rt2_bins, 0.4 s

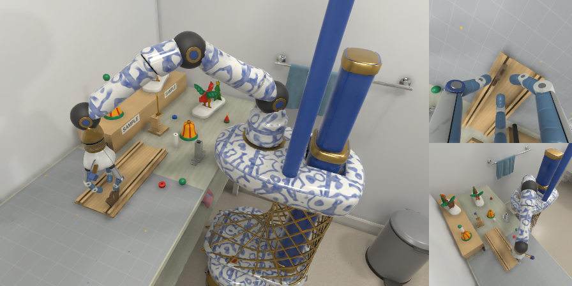R 469 388 106, -7 0 -100, 100 0 -7, 38, tips 0 -27 146, 23 13 147, -24 14 147. Base. Camera -36 857 766, 25 -75 -61, -93 -36 6

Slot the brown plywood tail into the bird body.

0 127 127 116 128 128 128 204 128 131 128 124 126 128 133 125 128 128 128 128
